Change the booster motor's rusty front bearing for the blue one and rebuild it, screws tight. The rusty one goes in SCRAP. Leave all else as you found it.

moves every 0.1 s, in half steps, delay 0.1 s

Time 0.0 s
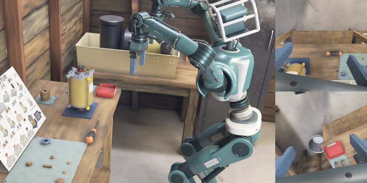C526 R536641703501600500467500406110e596600746 L513647610500600500467500405110e572611568

hold
R500498500 L500498500
R500490500e500490500 L500490500e500490500
R500478500e500478500 L500478500e500478500
R500468500e500466500 L500468500e500466500
R500460500e500460500 L500460500e500460500
R500452500e501456498 L500452500e499454502
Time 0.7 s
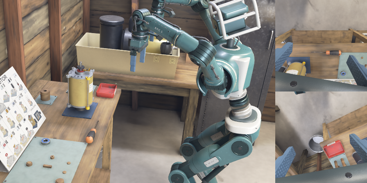C526 R536637703501600500467500406110e596596746 L513642610500600500468500405110e572607568

R500446500e501456498 L500446500e501454504
R500452500e501458498 L500450500e499456502
R500458500e500458500 L500458500e500458500
R500460500e500458500 L500460500e500458500
R500456500e500458500 L500458500e500458500
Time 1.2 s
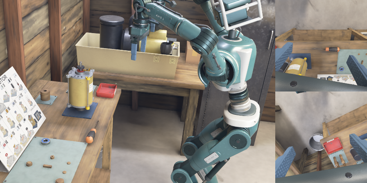C526 R536624703501600500467500406110e596584745 L513630610500600500468500405110e572595569

R500458500e500458500 L500458500e500458500
R500458500e500458500 L500458500e500458500
R500462500e499458502 L500460500e500458500
R500458500e499458502 L500458500e500458500
R500456500e500458500 L500456500e500456500
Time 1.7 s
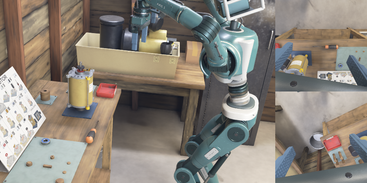C526 R536613703501600500467500406110e596573745 L513619610500600500468500405110e572584569

R500458500e500458500 L500458500e500458500
R500460500e500458500 L500460500e500458500
R500460500e500458500 L500460500e501458498
R500456500e500458500 L500458500e500458500
R500458500e500458500 L500458500e500458500
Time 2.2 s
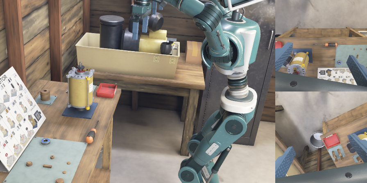C526 R536602703501600500467500406110e596562745 L513607610500600500468500405110e572573569

R500458500e500458500 L500458500e500458500
R500460500e500458500 L500458500e500458500
R500460500e500458500 L500460500e500458500
R500462500e499458502 L500462500e501460498
R500468500e501458504 L500470500e499462496
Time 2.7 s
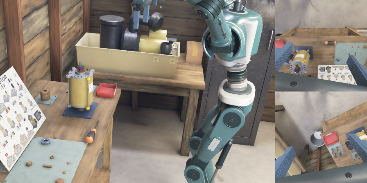C526 R536591703501600500467500406110e596551745 L513596610500600500468500405110e572562569

R500480500e501470504 L500480500e499474496
R500492500e499486502 L500490500
hold
hold
hold
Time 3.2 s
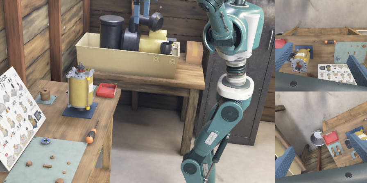C526 R536586703501600500467500406110e596545746 L513592610500600500467500405110e572556568

R499498496496502501500
R499502489490504499500
R499504483484508500500
R499506473475512499500e503504518
R498502464467518499500e504504524
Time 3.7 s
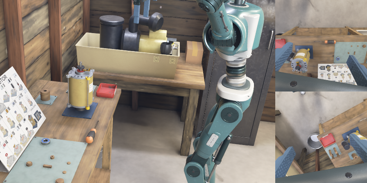C526 R536587700501600491463492407110e595545747 L513592610500600500468500405110e572556568

R498498456457522496500e504510530
R497492451450528492500e504514538
R496484449443534488500e505518543
R494470446436540484500e507518548
R490458447432546477500e508522552
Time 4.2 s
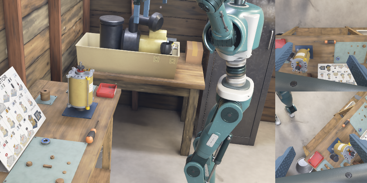C526 R536585688500586450440460431110e596548756 L513592610500600500468500405110e572556568

R483442458426552469500e510526555
R475430472422556461500e513530558
R465422492418560452500e516534561
R456418515414562443500e520536562
R445422541413564434500e522540560
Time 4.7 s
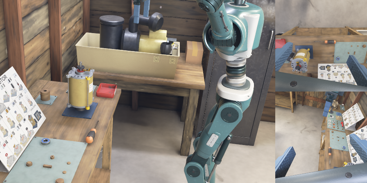C526 R529568680485538409406465501110e599555770 L513592610500600500467500405110e572556568

R435434569410564427500e527544560
R430454594410562421500e529546558
R428482615410560414500e532548557
R433512629409558412500e533548553
R442546638409558410500
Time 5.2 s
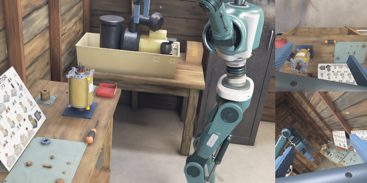C526 R512556703441492420430555546110e606566785 L513591610500600500467500405110e572556568

R457578637414554407500
R478604631416552408500
R500624616422550409500
R524640600426548410500e543544531
R544644581433546414500e542544528
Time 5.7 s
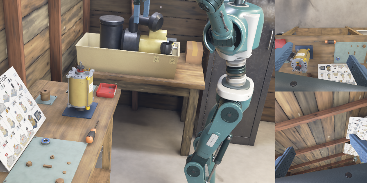C526 R505581736410513459517598493110e617577796 L513592610500600500468500405110e572556568

R563646564438544418500e543542525
R577634545445540422500e541530518
R587622529452536426500e537530515
R591606517461532433500
R591592509467528439500
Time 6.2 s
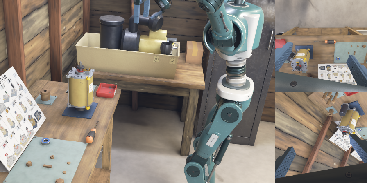C526 R523616749424559472560548437110e628588803 L513592610500600500468500405110e572556568

R585574501472522446500
R578558497478518454500
R566544496484514462500
R551532496488510470500
R534520497491506479500
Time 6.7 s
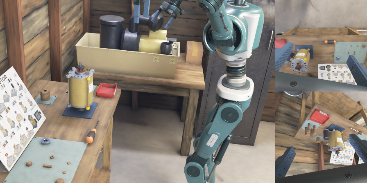C526 R544633750449580469559506420110e636592804 L513592610500600500468500405110e572556568

R517510499
R506504500499502498500
hold
hold
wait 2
L501500496502498501500
